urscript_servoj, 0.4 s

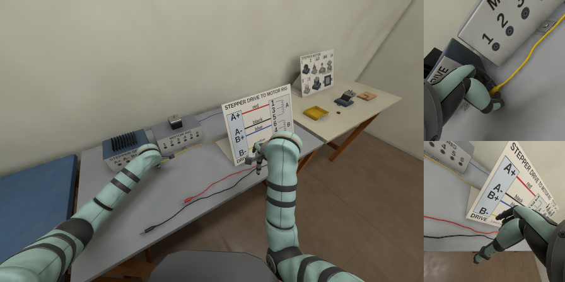R joints 24 -8 -3 123 37 -134 53, 449 -150 148, 0 0 -100, 100 0 0, 61, tips 13 -11 103, 13 89 104, 5 37 63. L joints 26 31 -24 91 35 -97 91, 525 291 -3, 0 0 -100, -84 -54 0, 4, tips 15 -26 91, 15 -49 91, 5 -36 62. Torso joints 316. Base. Camera 105 4 598, 70 3 -71, 4 -100 0
servoj([0.4194, -0.1471, -0.0516, 2.1490, 0.6489, -2.3472, 0.9249]) # right
rq_move(63) # right
set_thumb([0.013, -0.011, 0.103]) # right
set_index([0.013, 0.089, 0.104]) # right
set_middle([0.005, 0.037, 0.063]) # right
servoj([0.4563, 0.5404, -0.4148, 1.5928, 0.6086, -1.6939, 1.5919]) # left
rq_move(243) # left
set_thumb([0.015, -0.026, 0.091]) # left
set_index([0.015, -0.049, 0.091]) # left
set_middle([0.005, -0.036, 0.062]) # left
set_torso([0.316])
set_base([0.000, 0.000, 0.0000])

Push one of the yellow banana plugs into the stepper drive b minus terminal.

servoj([0.4205, -0.1472, -0.0512, 2.1481, 0.6490, -2.3477, 0.9251]) # right
rq_move(64) # right
set_thumb([0.013, -0.010, 0.103]) # right
servoj([0.4563, 0.5381, -0.4119, 1.5954, 0.6136, -1.7015, 1.5928]) # left
rq_move(255) # left
set_thumb([0.015, -0.032, 0.087]) # left
set_index([0.016, -0.043, 0.088]) # left
set_middle([0.005, -0.036, 0.060]) # left
set_base([0.000, 0.000, -0.0002])
